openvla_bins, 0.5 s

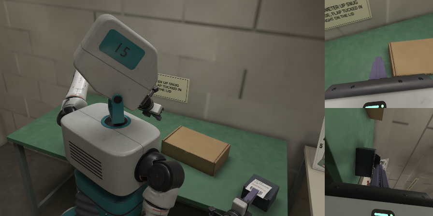R 379 350 1103, 66 -33 68, 5 -88 -47, 0. L -19 54 1441, 31 40 86, 85 28 -44, 0. Camera 901, 5 -88 -47

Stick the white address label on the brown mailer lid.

126 108 125 128 128 128 4 128 128 128 128 128 128 0
